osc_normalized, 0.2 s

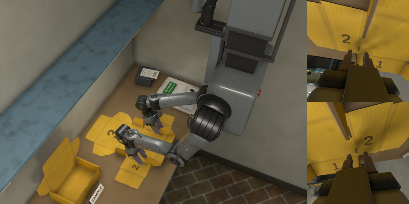R 365 -106 42, -51 0 -86, 1 -100 0, 36. L 362 120 42, -51 0 -86, 1 -100 0, 36. Base. Camera -88 1005 1603, 27 -61 -74, -91 -42 2

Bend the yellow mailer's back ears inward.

[0.252, -0.003, 0.027, 0.005, -0.131, -0.001, 0.23, 0.247, 0.010, 0.028, -0.010, -0.127, -0.005, 0.23, 0.000, 0.000, 0.000]
